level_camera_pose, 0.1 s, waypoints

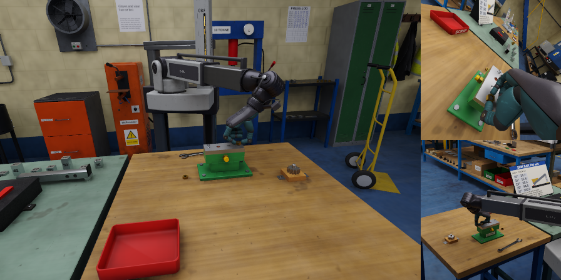R 88 299 729, 0 100 0, -99 0 -14, 3, tips 18 30 104, 19 61 104, 6 36 87, -9 31 78, -18 32 70. Base. Camera 394, -1 36 93, 100 2 0
R522575432500600500401500486003t500500500i500500500m500500500r500500500l500500500 B500500500

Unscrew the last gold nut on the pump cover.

R522575432500600500402500480000t500507497i500495498m500498496r500499496l502499496
